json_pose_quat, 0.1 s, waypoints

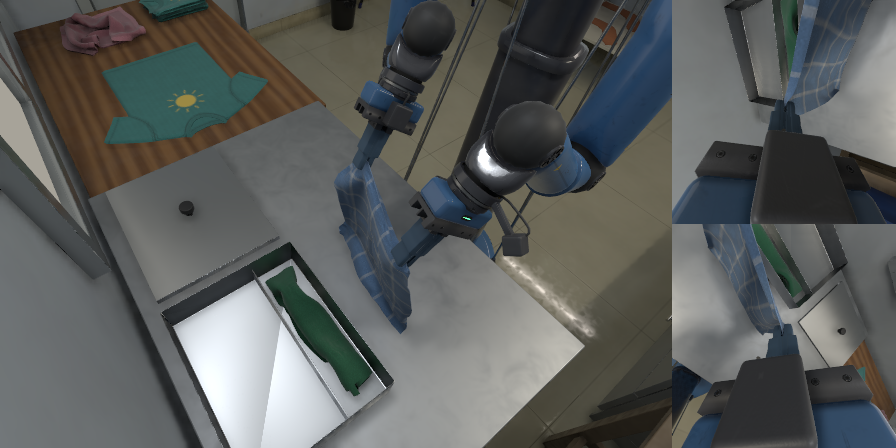R 400 -59 245, 57 0 -82, 68 -56 47, 2. L 499 109 246, 53 -23 -82, -70 42 -57, 3. Base. Camera 787 235 729, -43 -39 -81, -69 72 2
{"right": {"position": [0.400, -0.059, 0.245], "rotation": [0.138, 0.843, 0.449, 0.262], "gripper": 0.002}, "left": {"position": [0.499, 0.109, 0.246], "rotation": [0.180, -0.479, 0.825, -0.242], "gripper": 0.003}, "base": [0.000, 0.000, 0.000]}

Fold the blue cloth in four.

{"right": {"position": [0.445, -0.071, 0.288], "rotation": [0.213, 0.767, 0.544, 0.265], "gripper": 0.000}, "left": {"position": [0.502, 0.119, 0.290], "rotation": [0.198, -0.571, 0.745, -0.283], "gripper": 0.000}, "base": [0.000, 0.000, 0.001]}
